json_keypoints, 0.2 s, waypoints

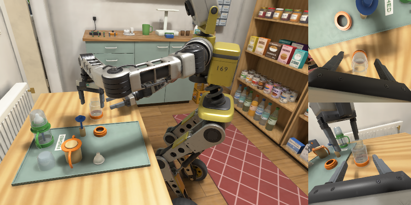R 440 188 787, 69 71 -18, 72 -70 0, 75. L 481 278 823, 0 0 -100, 100 10 0, 92. Base. Camera -34 924 1279, 26 -83 -49, -94 -33 6
{"right": {"points": [357.9, 103.6, 808.2, 406.2, 221.4, 787.1, 474.3, 155.2, 787.1]}, "left": {"points": [480.7, 278.7, 942.8, 536.5, 283.8, 822.9, 425.4, 273.0, 822.7]}, "base": [0.0, 0.0, 0.000]}

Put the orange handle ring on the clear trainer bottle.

{"right": {"points": [357.9, 103.8, 808.2, 406.2, 221.5, 787.0, 474.3, 155.3, 786.9]}, "left": {"points": [464.6, 324.8, 957.8, 519.6, 335.2, 837.9, 410.1, 313.8, 837.7]}}
